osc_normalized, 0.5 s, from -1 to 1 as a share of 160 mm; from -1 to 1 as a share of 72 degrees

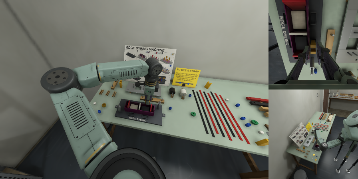R 610 -158 75, 0 0 -100, 94 -35 0, 23. Base. Camera 237 -12 552, 71 -11 -70, -15 -99 0

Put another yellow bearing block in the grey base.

[0.270, 0.183, 0.206, 0.005, -0.004, -0.231, 0.39, 0.000, 0.000, 0.000]
